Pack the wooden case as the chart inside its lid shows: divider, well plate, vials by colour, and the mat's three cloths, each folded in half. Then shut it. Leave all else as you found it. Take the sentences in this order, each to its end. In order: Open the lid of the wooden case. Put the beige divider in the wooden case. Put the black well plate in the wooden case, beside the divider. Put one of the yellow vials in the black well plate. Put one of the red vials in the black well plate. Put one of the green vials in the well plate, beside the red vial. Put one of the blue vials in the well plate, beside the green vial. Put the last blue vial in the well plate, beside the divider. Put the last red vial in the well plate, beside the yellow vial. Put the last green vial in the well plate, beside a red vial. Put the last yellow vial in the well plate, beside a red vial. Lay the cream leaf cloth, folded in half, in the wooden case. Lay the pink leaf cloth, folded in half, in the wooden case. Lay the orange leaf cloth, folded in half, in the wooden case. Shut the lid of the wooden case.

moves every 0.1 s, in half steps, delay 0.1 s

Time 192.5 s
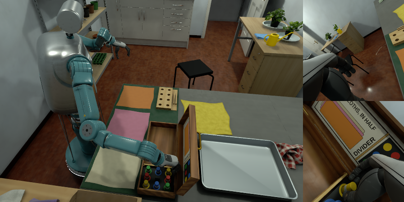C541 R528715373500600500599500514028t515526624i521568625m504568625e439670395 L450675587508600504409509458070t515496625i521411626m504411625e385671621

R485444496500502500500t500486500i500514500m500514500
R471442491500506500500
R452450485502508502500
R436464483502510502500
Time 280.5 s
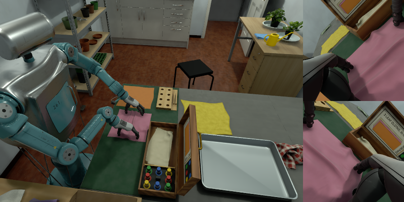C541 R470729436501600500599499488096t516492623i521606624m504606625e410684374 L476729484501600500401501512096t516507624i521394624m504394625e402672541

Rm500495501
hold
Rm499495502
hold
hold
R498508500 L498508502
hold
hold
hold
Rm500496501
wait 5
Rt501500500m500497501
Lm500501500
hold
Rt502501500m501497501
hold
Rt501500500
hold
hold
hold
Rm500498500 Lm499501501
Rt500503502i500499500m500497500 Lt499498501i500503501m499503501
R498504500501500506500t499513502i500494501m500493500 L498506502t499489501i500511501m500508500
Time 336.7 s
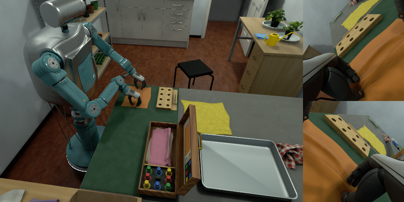C541 R477728507501600500599499487023t515522625i522560627m504560626e420683444 L482728556500600500401500512019t515472625i521441625m504437625e412676616

Rm500494499 Lt501492499i500504500
Rt500503500i500497499m500498499 Li500504500
Rt501512498i500491498m500496498 L502504502t501491499i500504500
R498508500t502520495i499485495m500494497 Lt501492499i500505500
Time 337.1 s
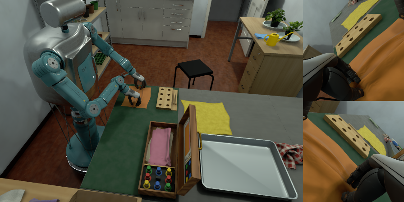C541 R476728507501600499599499488018t515523625i521556626m504557625e420683444 L482728556500600500401500512015t515470625i522445625m504436625e412676616

Rt502526492i499483493m501492496 Lt500493499i500506499
Rt502521493m501493497 L500506502t500498500i499506499
R502504498 Lt500498499i499503499
Rt502519494i495492497m500496499 L500506502500500500500t500489496i499508497m500503499
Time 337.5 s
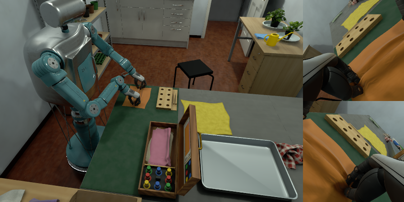C541 R476729508500600500599500488000t515533623i525545623m505551623e420684444 L482728556501600500401500512009t516466625i521448626m504436625e412676616

Ri495491497m500495499 Lt501480493i499513494m500506498
R502506496t503519493i495489495m500494498 L500506500t502474490i498515493m501508497
Rt503520493i495487494m500493498
Rt504521492i495486493m500492497 L500506500t502474490
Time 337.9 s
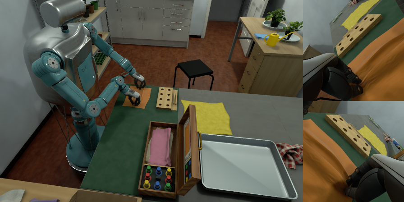C541 R476729508501600500599499488000t513534623i522547624m505550624e420684444 L482729556501600500401501512003t516465624i523452625m504443623e412676616

Rt504521493 Lt502474490m500502500
R502508496i497485493m500492497
Lt502473490
Rt504523492m500492496 Li495514494m500502500
Li495515493
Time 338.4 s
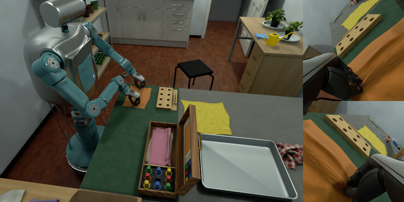C541 R476729508501600500599499488000t513533624i522546624m504549625e420683444 L482729556501600500401501512001t515464625i524452625m505444623e412676616

Rm501492496 Lt503473489m500502499
Lm500503499
Li496518492
hold
R500506496t504522493i498487494 L502504502t503476490i497517492m500502499
R500500496t504520494m501493497 L502498502t503477491i497516493
